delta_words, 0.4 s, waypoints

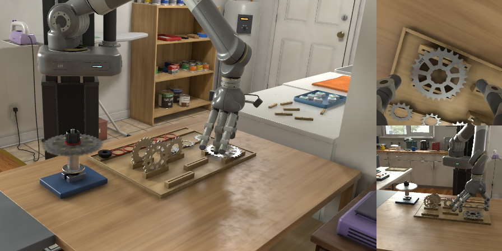R 149 466 1240, -1 100 -1, -38 -2 -92, 132, tips 0 -79 176, 30 124 157, 0 76 179, -30 125 157. Base. Camera 529, 2 32 95, 100 -7 0

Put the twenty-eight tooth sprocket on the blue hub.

R down 27 tipaway 0t500500500i500499501m500501500r500500500 B500500500
